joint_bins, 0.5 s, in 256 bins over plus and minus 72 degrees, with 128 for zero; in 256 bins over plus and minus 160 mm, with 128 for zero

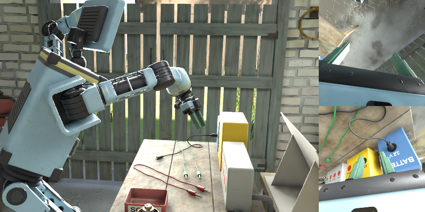R joints 137 8 -121 70 -93 85 -64, 652 -150 125, 29 -46 -84, 84 55 -1, 40. L joints 29 132 39 105 -37 106 -141, 328 322 432, 0 0 -100, 0 100 0, 110. Torso joints 384. Base. Camera -170 -1540 588, 39 89 -23, 92 -40 1

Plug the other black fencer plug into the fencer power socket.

128 129 131 133 148 153 182 94 128 128 128 128 128 128 128 255 128 128 128 128
